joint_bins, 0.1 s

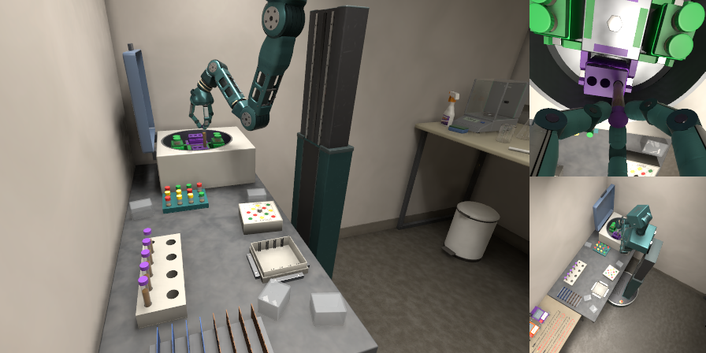R joints 67 14 119 25 -99 150, 275 -341 276, 0 -2 -100, -90 43 -1, 15, tips 0 -16 152, 15 8 152, -13 7 152. Torso joints 820. Base. Camera 526 893 610, -37 -83 -42, -92 40 3

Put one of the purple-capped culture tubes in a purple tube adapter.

128 125 124 128 134 125 1 128 128 128 128 128 128 128 128 128 128 128 128 128
